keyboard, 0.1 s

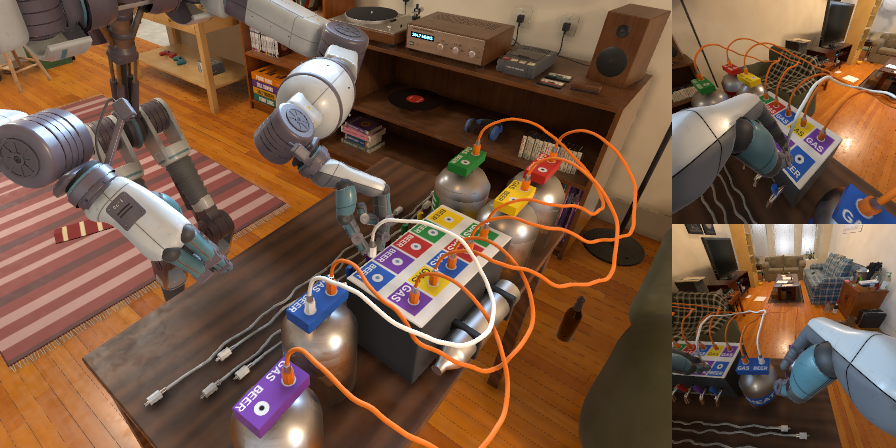R -180 445 481, 44 84 32, 60 0 -80, 9, tips 21 37 153, 23 79 155, 9 54 93. L 60 550 629, 18 85 -49, -94 1 -33, 1, tips 21 -43 152, 24 -72 154, 9 -56 78. Base. Camera 781, -1 63 78, 100 1 0

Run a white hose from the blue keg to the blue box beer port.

L> s2 x1 thumb 2 -4 -2 index 0 4 -3
